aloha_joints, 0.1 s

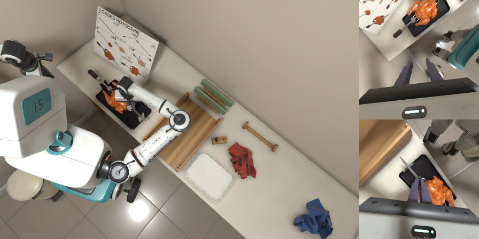R joints 104 35 -101 112 -80 83 -124, 398 -115 130, 0 1 -100, -34 94 1, 7. L joints 129 52 -82 119 -53 108 25, 311 206 348, 9 0 -100, -76 -64 -7, 46. Torso joints 394. Base. Camera 14 -418 1286, 33 3 -94, 32 -94 9
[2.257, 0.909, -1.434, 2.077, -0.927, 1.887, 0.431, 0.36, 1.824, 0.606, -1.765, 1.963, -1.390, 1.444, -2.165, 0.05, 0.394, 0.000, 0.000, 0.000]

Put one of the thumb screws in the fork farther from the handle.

[2.256, 0.908, -1.435, 2.077, -0.929, 1.885, 0.431, 0.36, 1.851, 0.604, -1.802, 1.966, -1.380, 1.414, -1.696, 0.00, 0.395, 0.000, 0.000, 0.000]
